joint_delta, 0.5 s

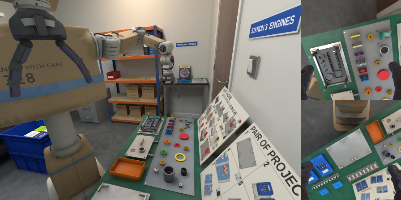R joints 134 -10 -91 85 -84 44 97, 284 10 1228, 0 0 -100, 0 100 0, 126, tips 0 -74 146, 0 74 147. L joints 62 122 -88 107 -64 7 -82, 68 637 991, 0 1 -100, 93 37 0, 126, tips 0 75 146, 0 -74 147. Torso joints 603. Base. Camera 674 -28 1287, -72 60 -34, 66 75 -7

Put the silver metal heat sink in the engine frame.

R499499500500500499501500 L565462395516541442647500 B500500500
